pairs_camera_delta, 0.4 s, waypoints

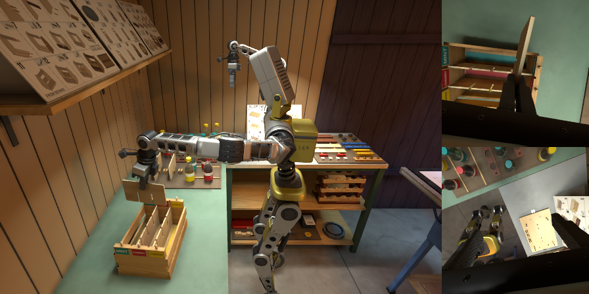R 71 -384 1461, 0 89 45, 13 -45 88, 110. L -301 152 945, -24 84 49, 21 -45 87, 4. Base. Camera 826, 0 -89 -45

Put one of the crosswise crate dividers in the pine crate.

R: position x=+1 y=-1 z=+1 rotation rx=+0.0 ry=+0.0 rz=+0.1 | L: position x=+0 y=-1 z=+0 rotation rx=-0.1 ry=+0.0 rz=+0.0 grip=-4 | base forward=+0 left=+0 turn_left=+6.5
